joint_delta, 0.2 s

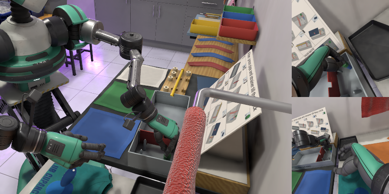R joints 138 46 -147 101 -164 -16 -27, 568 -96 181, -11 78 -62, 99 14 0, 50, tips 15 14 125, 24 79 126, 6 79 125, -10 40 66, -21 39 60. L joints 93 20 -92 69 44 -76 82, 690 106 84, 10 5 -99, -90 -42 -11, 0, tips 17 -49 122, 26 -48 125, 7 -50 124, -10 -43 56, -22 -42 51. Torso joints 226. Base. Camera 969 -354 664, -53 63 -57, 75 66 4

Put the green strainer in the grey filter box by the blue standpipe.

R499500500500500500500500t500500500i499500500m500500500r500500500l500500500 L504501503501502496496500t501483491i495509496m498508495r500500500l501500500 B500500500
